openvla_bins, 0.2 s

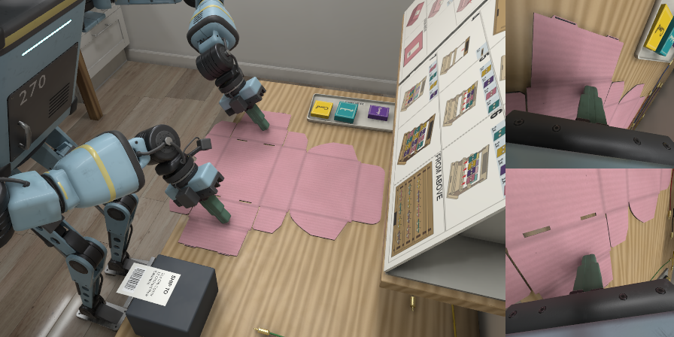R -62 101 864, 58 70 42, 76 -28 -59, 0. L 30 -116 1090, 59 69 42, 76 -29 -58, 0. Base. Camera 682, -3 -73 -69

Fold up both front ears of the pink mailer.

118 123 134 128 128 128 0 118 122 135 128 128 128 0 128 128 128
